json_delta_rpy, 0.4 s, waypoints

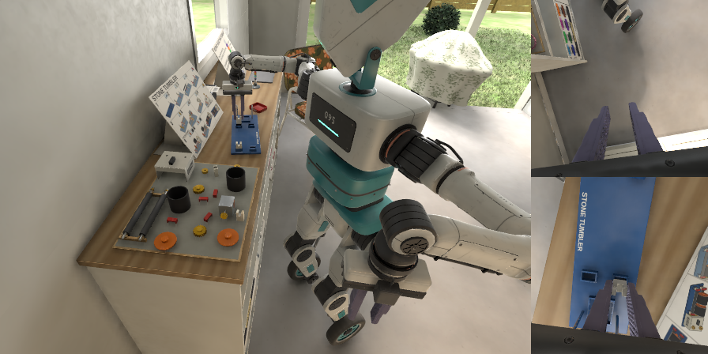R 197 -591 73, 0 0 -100, 93 -37 0, 23. L 339 430 177, 0 0 -100, -82 57 0, 32. Base. Camera 643 587 750, -35 -68 -64, -90 44 2

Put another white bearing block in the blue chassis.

{"right": {"position": {"x": 1.1, "y": -0.2, "z": -3.2}, "rotation": {"roll": -0.1, "pitch": 0.0, "yaw": 0.1}, "grip": 0.00}, "left": {"position": {"x": -0.2, "y": 0.0, "z": 0.0}, "rotation": {"roll": 0.2, "pitch": 0.0, "yaw": -0.3}}, "base": {"forward": -0.1, "left": 0.0, "turn_left": 0.0}}
